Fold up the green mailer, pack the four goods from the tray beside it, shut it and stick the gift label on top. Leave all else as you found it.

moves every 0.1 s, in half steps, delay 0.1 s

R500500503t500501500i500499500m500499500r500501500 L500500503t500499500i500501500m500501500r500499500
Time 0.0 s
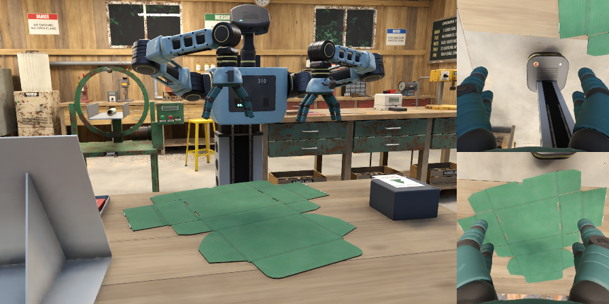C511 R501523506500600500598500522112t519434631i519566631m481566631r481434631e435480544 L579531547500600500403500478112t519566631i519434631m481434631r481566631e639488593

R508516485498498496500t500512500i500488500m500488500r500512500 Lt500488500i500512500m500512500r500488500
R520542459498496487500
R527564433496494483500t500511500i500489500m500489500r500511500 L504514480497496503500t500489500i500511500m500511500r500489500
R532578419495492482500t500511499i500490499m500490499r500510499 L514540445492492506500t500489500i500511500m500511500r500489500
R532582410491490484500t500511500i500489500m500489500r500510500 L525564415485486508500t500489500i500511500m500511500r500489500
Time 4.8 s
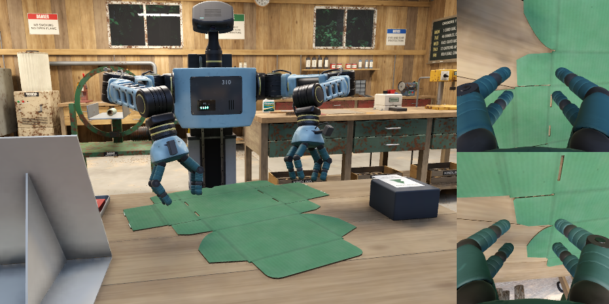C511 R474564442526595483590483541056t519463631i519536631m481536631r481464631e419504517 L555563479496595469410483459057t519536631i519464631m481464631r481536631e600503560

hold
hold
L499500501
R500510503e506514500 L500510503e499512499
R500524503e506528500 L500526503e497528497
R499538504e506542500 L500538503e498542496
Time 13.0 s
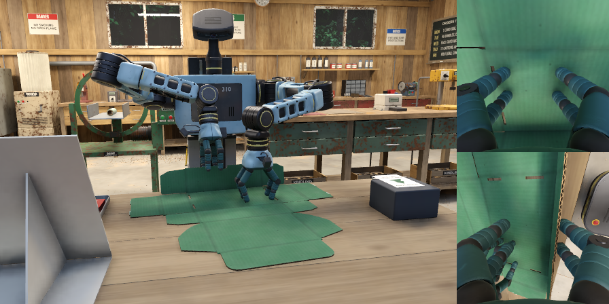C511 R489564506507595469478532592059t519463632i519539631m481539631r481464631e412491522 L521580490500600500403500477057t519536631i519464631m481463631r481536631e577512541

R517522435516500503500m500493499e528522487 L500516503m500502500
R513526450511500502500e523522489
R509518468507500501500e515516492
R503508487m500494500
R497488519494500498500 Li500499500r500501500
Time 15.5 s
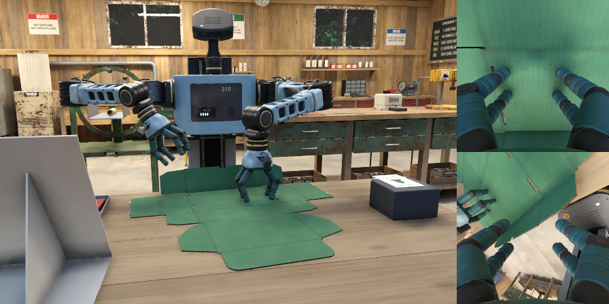C511 R460555514557582494427553543057t519463632i519537631m481536631r481464631e366509561 L521580490500600500403500477057t518536631i519463631m481463631r481536631e577512541

R468526539485458478500 Li500498501m500504501r500503501
R475530537482460478500
R479534535479460479500e494520548
R486536531478462480500e494518540
R493538529475464480500e498516530 Lm500504500
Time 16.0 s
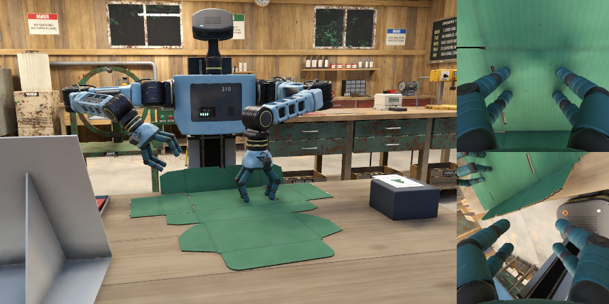C511 R453560521569572503428568515057t519463632i519537631m481536631r481464631e363514575 L521580490500600500403500477057t519536631i519464631m481463631r481536631e576512541

R504540522472466480500e498510517
R512542516468470482500e502506504 Lt499500500
R523542507465472482500e501502490
R530540502464476484500e503498479 Lr500503500
R524530500472482489500
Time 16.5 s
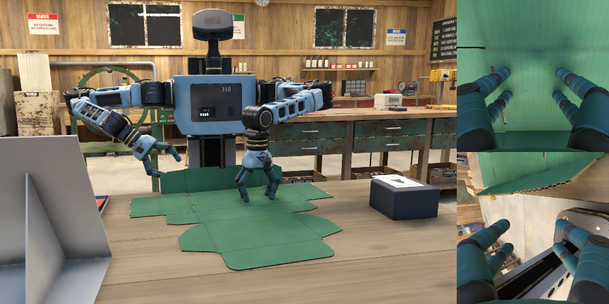C511 R454568526577563507438577484057t519463632i519537631m481536631r481464631e363516578 L521580490500600500403500477057t518536631i519464631m481463631r481536631e576512541

Li500497500
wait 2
Lt501500500
Lm500505500
Lr500504501
hold
R504498501
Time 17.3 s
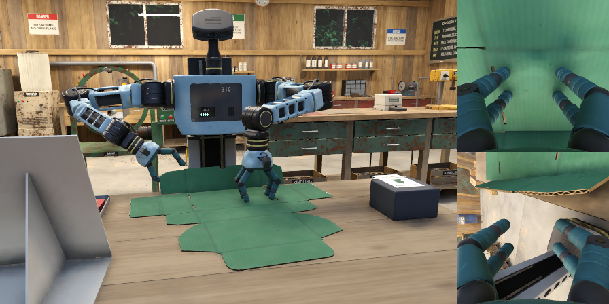C511 R457572526580560505444577470057t519463632i519537631m481536631r481464631e363516575 L521580490500600500403500477057t519536631i519464631m481463631r481536631e576512541

hold
hold
R503500500 Lt500500501
hold
Lt499500501
hold
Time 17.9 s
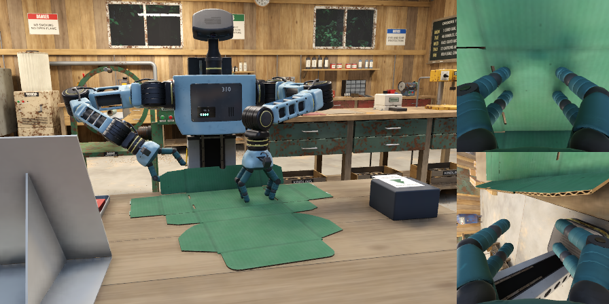C511 R457572526580560505444577470057t519463632i519537631m481536631r481464631e363516575 L521580490500600500403500477057t519536631i519464631m481463631r481537631e577512541

R499496483500498500500 Lt499500500
R496488453500496500500
R499480426499496499500
R509472412
R528468415496498499500
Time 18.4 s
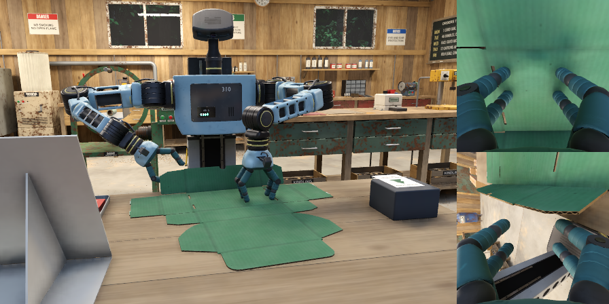C511 R457570520580560507444577469057t519463632i519537631m481536631r481464631e364515570 L521580490500600500403500477057t518537631i519463631m481463631r481537631e577513542

R548466425493500499500
R567468437
R580472446493500499500 Lr500503500
R588480455i500499500e545476419
R591486463494502498500e549478423
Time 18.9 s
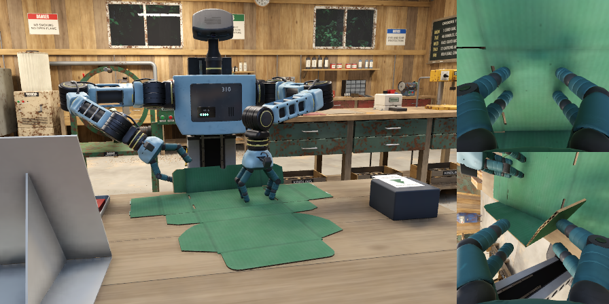C511 R466564505580560506445576466058t519463632i519538631m481536631r481464631e370510553 L521580490500600500403500477057t518537631i519463631m481463631r481537631e577513542

R591496485494502498500i500498500e547478435
R589506512494502498500
R574518534494500498500i500499500
R552524547m500498500 Lm500506501
R531522541
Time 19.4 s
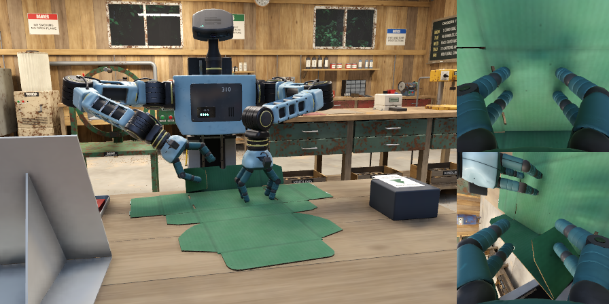C511 R484564502580559504446576464057t519463632i519536631m481538631r481464631e379506540 L521580490500600500403500477057t518537631i519463631m481463631r481537631e577512542

R513514528499500499500 Lt501500500
R498500496501500501500 Li500498501
R479484457509500502500
R454472435510500504500 Li500500501r500502500
R428468433 Lm500505500r500501500
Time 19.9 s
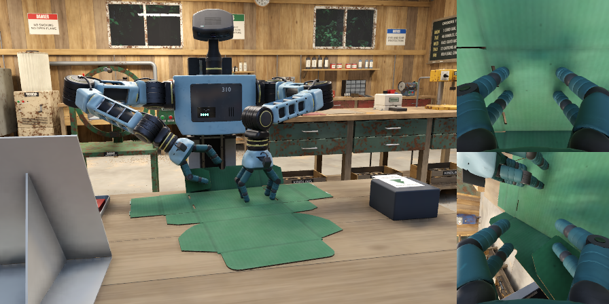C511 R486566505580559504446576464057t519463632i519536631m481536631r481464631e380506539 L521580490500600500403500477059t519537631i519462631m481464631r481537631e576512541

R421476435510502504500
R434490430520502510500 Li500501500
R450500418528502517500e540486458 Lt499500500
R460506406531502522500m500501500
R463508395526502525500 Lr500500501
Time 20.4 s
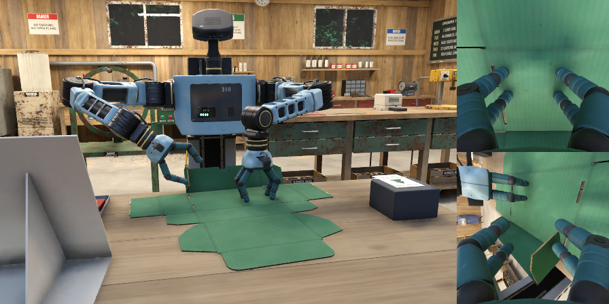C511 R473562491578562510442577473057t519463632i519536631m481536631r481464631e380507539 L521580490501600500403501477059t519537631i519462632m481464631r481537631e576512541

R459510389516502525500 Li500502500
R466514384506502524500
R475518381499502526500 Lt500499500
R492532389494500524500 Lm500504500
R507550402494500522500 Li500503500
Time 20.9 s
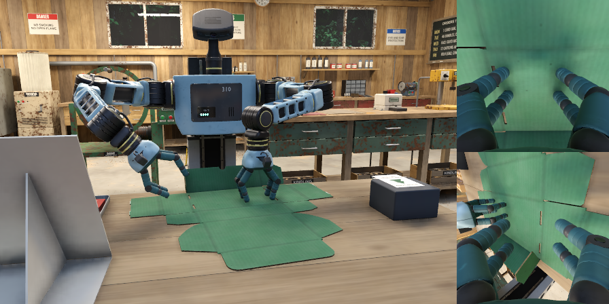C511 R464564468567572518430569482057t519463632i519536631m481537631r481464631e395506526 L521580490500600500403500477059t518537631i519462631m481464631r481537631e577512541

R516554428494500516500 Lr500499501
R513540458 Lt501499500
Li500504499
hold
Lr500498500
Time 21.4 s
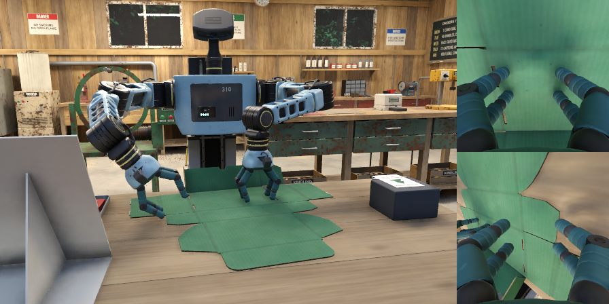C511 R465572455559579516424561480057t519463632i519536631m481537631r481464631e413512518 L521580490500600500403500477058t519536631i519462631m481464631r481538631e577512541

Lt500501500i500501500
Li500499501
Lt499501500
Li500498500
R500502503 Li500498500
Lt500501501i500497501
Lr500498501
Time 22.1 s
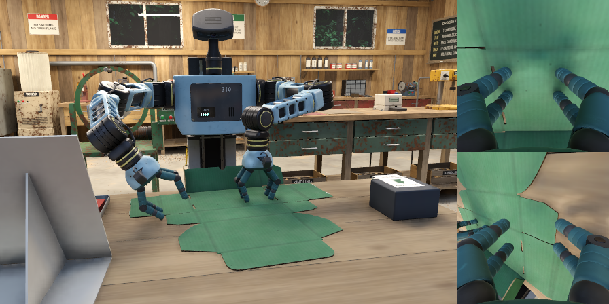C511 R465573454559579515423561480057t519463632i519536631m481537631r481464631e413512518 L521580490500600500403500477055t518536631i519465631m481463631r481537631e577512541

Li500497501
hold
Lt500502500
Li500497500r500498500
R503510500 Li500496500
R507520498500502500500
R511520499
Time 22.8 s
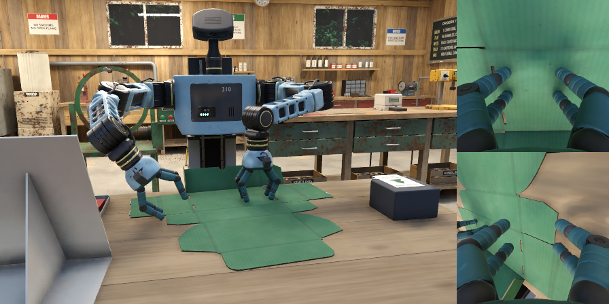C511 R465573454559579515423561480057t519463632i519536631m481537631r481464631e413512518 L521580490500600500403500477056t518536631i519464631m481463631r481537631e577512542

R516512501
R517504505 Li500497501
R519502506i500501500 Li500498501
R514502505 Lm500505500
hold
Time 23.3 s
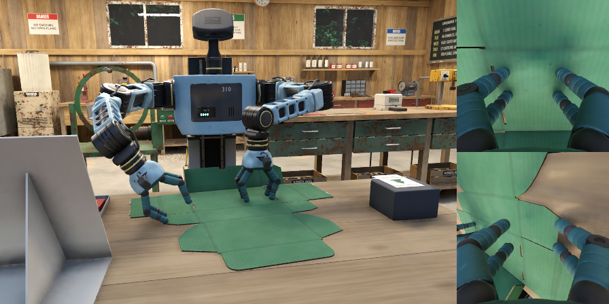C511 R468576454559579515423561481057t519463632i519536631m481537631r481464631e414513518 L521580490500600500403500477058t518536631i519463631m481463631r481537631e577512541

R509498502
R507492504i500499500m500499501 Lr500498500
R507482504m500498501 Li500499500
R507472504i500498500
R513460503i500497500e503474500 Le499506499
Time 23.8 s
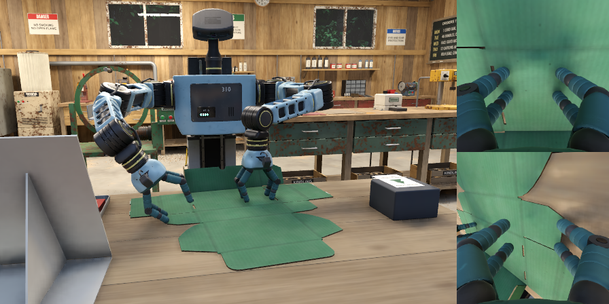C511 R468575455559580515423560481059t519463632i519539631m481539631r481464631e414513518 L521580490500600500403500477058t518536631i519462631m481463631r481536631e577512541

R519452506m500496500 Li500500501
R526448507i500496500m500495500 Lt501502500
R532448509i500495500m500494499 Lm500505501
R539454510i500494500m500493499
R545458513m500493499 Li500501500
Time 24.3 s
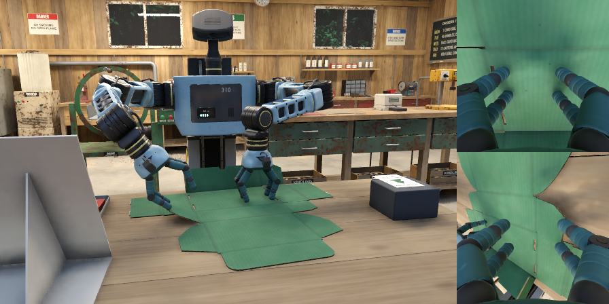C511 R471566455558580515422560481059t519463632i519539631m481540632r481464631e414507518 L521580490500600500403500477059t519537631i519462631m481464631r481536631e577512541

R550464515m500493499 Lt500501500
R549470514i500495500m500493500 Lr500498501
R519470506i500497500 Li500501500
R477472496 Li500501500
R435496483i500502500m500501500 Lt499500500i500501500m500504500
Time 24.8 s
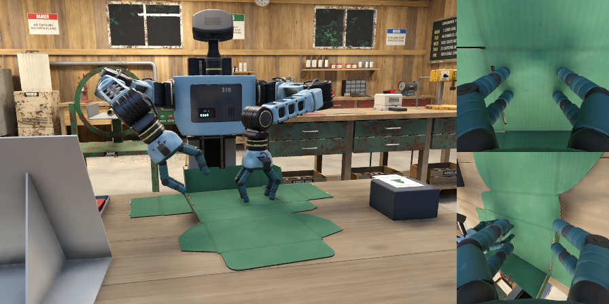C511 R479558457558580515423560481053t519463632i519533631m481533631r481464631e415503518 L521580490500600500403500477059t519538631i519463631m481464631r481537631e576512541

R412532478i500503500m500504500 Li500501500
R424576480i500504500m500505500 Lt500499500
R447598488 Lm500503500
R477594496 Lt500499500
R501574501 Lt500499500r500497500
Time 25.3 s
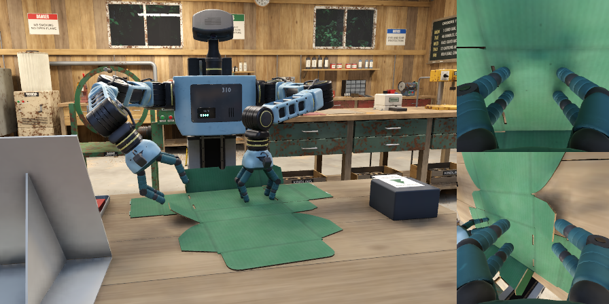C511 R465565454559579515423561481056t519463632i519536631m481536631r481464631e413508518 L521580490500600500403500477059t519538631i519463631m481464631r481537631e577512541

R532546509 Lm500503500
R553518515
R562480518501500493500e510486498 Lr500497500e499506499
R562448518503500484500 Li500502500
R565434517504500480500 Lm500502501
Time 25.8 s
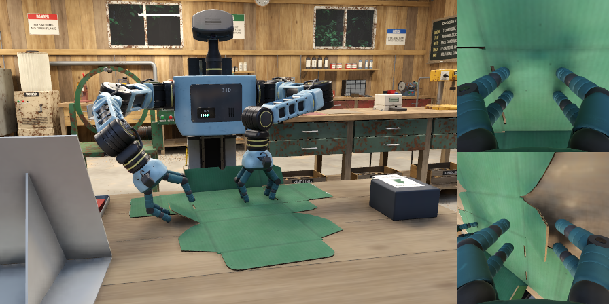C511 R471574455560579515424562481057t519463632i519536631m481536631r481464631e415512518 L521580490500600500403500477059t519537631i519463631m481464631r481537631e577512541

R571438520506500481500 Lr500496501
R582458522503500487500 Li500503501
R591480524 Lt500499501
R592508526499500501500
R586530523498500509500i500499501m500499501
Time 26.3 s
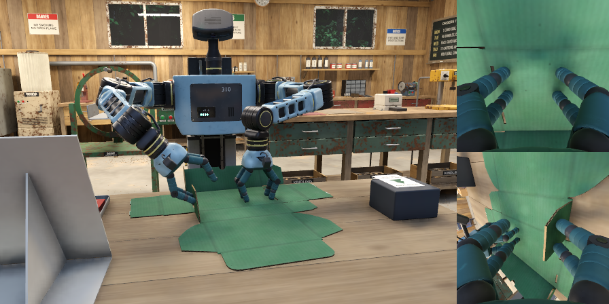C511 R485564459568572517431570483058t519463632i519538631m481537631r481464631e416509517 L521580490500600500403500477058t519537631i519463631m481464631r481536631e576512541

R566540519498500511500i500498501 Lr500497500
R545540513498500509500m500498501 Lt500500499
R529536510498500506500m500499500 Li500503500m500502500
R520532507498500506500
R513524503i500500499
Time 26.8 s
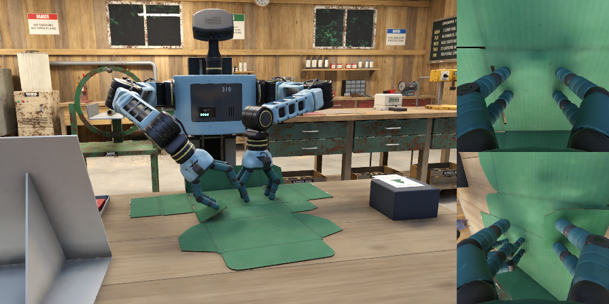C511 R498570462564576516427566482056t519463632i519536632m481537632r481464631e423510516 L521580490500600500403500477057t519536631i519464631m481464631r481537631e576512541

R503508500
R480476496501500496500 Li500502500
R454446489504500490500i500501500e465482506
R424436480505500486500e454480507 Lm500501500
R404446476503500487500 Lr500496500
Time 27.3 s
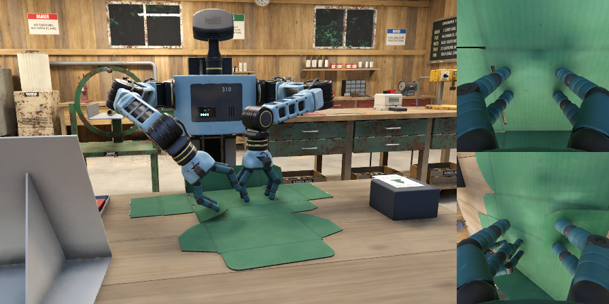C511 R497569462564575516427566482056t519463632i519536631m481536631r481464631e423510516 L521580490500600500403500477057t519536631i519464631m481464631r481537631e576512541

R385470473 Li500502500
R374490476500500500500 Lm500501500
R368504492500500506500
R367510511499500510500
R369512533498500511500
